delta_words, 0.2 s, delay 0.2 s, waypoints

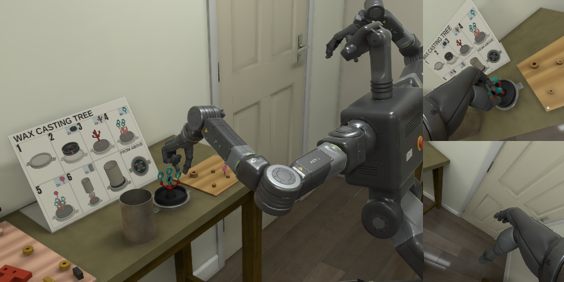R 497 507 1884, 0 100 0, -78 0 62, 96, tips 15 -12 123, 21 106 124, 4 106 125, -13 107 122, -28 104 102. L -119 676 1305, -3 100 2, 81 3 -59, 6, tips 15 -30 124, 16 -59 124, 6 -44 74, -10 -40 66, -21 -39 60. Base. Camera 787, -2 41 91, 100 4 0

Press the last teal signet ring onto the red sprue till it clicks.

R left 1 up 1 tipaway 0 L right 2 down 11 near 2 tipnear 1 tipright 2 open 4t500500500i498489503m500500499r500500498l500500500 B500500500
